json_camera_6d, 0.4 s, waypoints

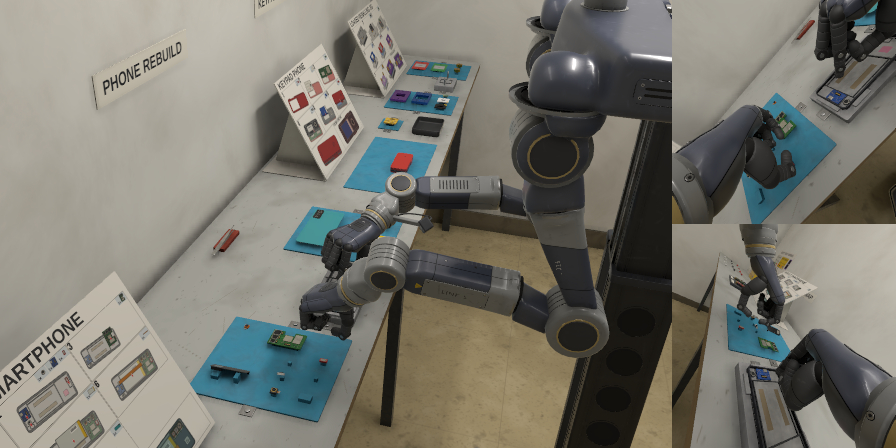R 6 117 1379, -36 93 12, -59 -13 -79, 0, tips 21 44 80, 17 47 124, 6 43 74, -10 41 66, -22 39 60. L -18 198 1251, -6 85 52, 84 32 -44, 9, tips 17 -30 107, 18 -65 108, 7 -44 74, -10 -40 66, -21 -39 59. Base. Camera 849, 2 -87 -49
{"right": {"position": [0.006, 0.117, 1.379], "rotation": [0.720, 0.355, -0.596, -0.595, -0.126, -0.794], "gripper": 0.000, "thumb": [0.021, 0.044, 0.080], "index": [0.017, 0.047, 0.124], "middle": [0.006, 0.043, 0.074], "ring": [-0.010, 0.041, 0.066], "little": [-0.022, 0.039, 0.060]}, "left": {"position": [-0.018, 0.198, 1.251], "rotation": [0.540, -0.408, 0.736, 0.840, 0.320, -0.439], "gripper": 0.009, "thumb": [0.017, -0.030, 0.107], "index": [0.018, -0.065, 0.108], "middle": [0.007, -0.044, 0.074], "ring": [-0.010, -0.040, 0.066], "little": [-0.021, -0.039, 0.059]}, "base": [0.000, 0.000, 0.000]}

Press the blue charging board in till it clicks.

{"right": {"position": [-0.001, 0.149, 1.373], "rotation": [0.717, 0.362, -0.596, -0.604, -0.106, -0.790], "gripper": 0.000, "thumb": [0.021, 0.044, 0.081], "index": [0.017, 0.047, 0.124], "middle": [0.006, 0.043, 0.074], "ring": [-0.010, 0.040, 0.067], "little": [-0.022, 0.039, 0.059]}, "left": {"position": [-0.023, 0.224, 1.235], "rotation": [0.280, -0.471, 0.837, 0.959, 0.187, -0.215], "gripper": 0.009, "thumb": [0.017, -0.030, 0.107], "index": [0.018, -0.064, 0.108], "middle": [0.007, -0.044, 0.075], "ring": [-0.010, -0.040, 0.066], "little": [-0.021, -0.039, 0.059]}, "base": [0.000, 0.000, 0.000]}
